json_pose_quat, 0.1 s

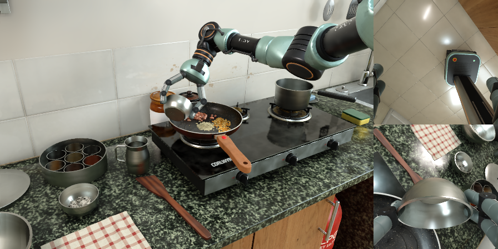R 504 -551 229, 30 59 -75, 87 15 46, 75, tips 0 -48 145, 12 43 147, -12 45 146. L 411 361 409, 0 0 -100, 0 -100 0, 126, tips 0 75 145, 12 -74 147, -12 -74 147. Camera 263 260 599, 23 -86 -45, -97 -26 1
{"right": {"position": [0.504, -0.551, 0.229], "rotation": [0.059, -0.552, -0.755, -0.349], "gripper": 0.075, "thumb": [0.000, -0.048, 0.145], "index": [0.012, 0.043, 0.147], "middle": [-0.012, 0.045, 0.146]}, "left": {"position": [0.411, 0.361, 0.409], "rotation": [0.001, -1.000, 0.000, 0.001], "gripper": 0.126, "thumb": [0.000, 0.075, 0.145], "index": [0.012, -0.074, 0.147], "middle": [-0.012, -0.074, 0.147]}}

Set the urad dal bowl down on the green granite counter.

{"right": {"position": [0.515, -0.533, 0.229], "rotation": [0.048, -0.506, -0.806, -0.302], "gripper": 0.060, "thumb": [0.000, -0.035, 0.145], "index": [0.012, 0.032, 0.146], "middle": [-0.012, 0.034, 0.146]}, "left": {"rotation": [0.000, -1.000, 0.000, 0.000]}}
